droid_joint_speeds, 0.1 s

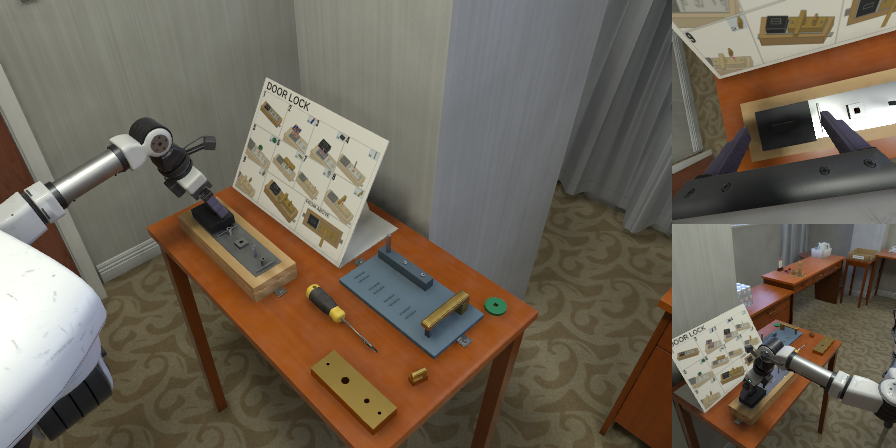R joints -77 85 82 95 93 75 3, 786 239 105, 37 -14 -92, -35 -94 0, 97. Torso joints 628. Base. Camera 79 -504 865, 65 38 -65, 48 -88 -4

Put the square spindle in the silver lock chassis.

[0.12, -0.01, -0.05, 0.33, 0.13, 0.07, -0.46, 0.48, 0.015, 0.000, 0.000, 0.00]
